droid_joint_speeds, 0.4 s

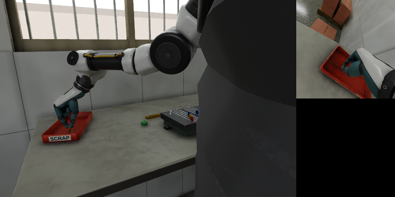R joints 32 20 58 39 -60 -43, 581 -372 37, 3 -5 -100, 91 42 1, 0, tips 15 41 124, 16 53 125, 7 45 63, -10 43 56, -22 42 51. Torso joints 435. Base. Camera 153 148 267, 24 -94 -23, -97 -24 -4

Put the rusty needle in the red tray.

[0.02, -0.01, -0.07, 0.01, 0.04, -0.04, 1.00, 0.000, 0.000, 0.000, 0.000, 0.000, 0.000, 0.000, 0.000, 0.000, 0.000, 0.000, 0.000, 0.000, 0.000, 0.000, 0.000, 0.000, 0.000, 0.000]
